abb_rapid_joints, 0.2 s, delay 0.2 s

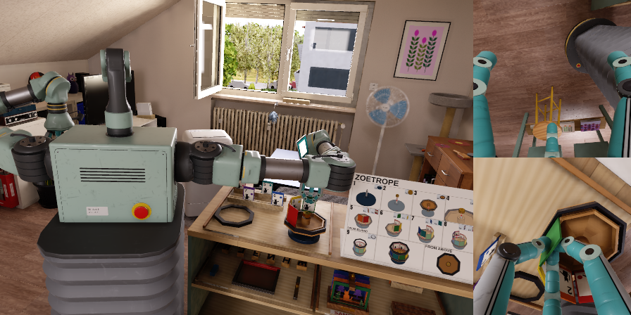R joints 104 99 -104 96 -126 107 -15, 303 -628 1011, 5 0 -100, -93 38 -4, 0, tips 0 -10 146, 5 4 146, -6 4 145. L joints 101 60 -73 127 -120 136 -70, 355 280 1162, 0 0 -100, 0 -100 0, 142, tips 0 82 147, 71 -41 147, -71 -41 147. Torso joints 434. Base. Camera -808 -203 1588, 93 -11 -34, -10 -99 6
T_ROB_R: MoveAbsJ [104.5,99.2,-103.5,96.0,-126.3,106.9,-14.8], vmax, fine, tool0;
T_ROB_R: g_MoveTo 0.0;
T_ROB_R: Set_thumb [0.0,-9.8,146.4];
T_ROB_R: Set_index [5.4,4.1,145.8];
T_ROB_R: Set_middle [-5.8,4.0,145.3];
T_ROB_L: MoveAbsJ [101.2,60.4,-73.4,127.4,-120.2,136.3,-70.3], vmax, fine, tool0;
T_ROB_L: g_MoveTo 142.1;
T_ROB_L: Set_thumb [0.0,82.0,146.6];
T_ROB_L: Set_index [71.1,-41.1,146.5];
T_ROB_L: Set_middle [-71.1,-41.0,146.5];
Set_torso [434.2];
Set_base [0.0,0.0,0.0];

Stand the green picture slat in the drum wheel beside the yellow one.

T_ROB_R: MoveAbsJ [102.1,99.2,-101.9,100.5,-125.5,105.4,-27.8], vmax, fine, tool0;
T_ROB_R: Set_thumb [0.0,3.0,139.4];
T_ROB_R: Set_index [-9.3,-5.6,135.7];
T_ROB_R: Set_middle [7.8,-4.5,135.5];
Set_base [-0.1,-0.2,0.0];
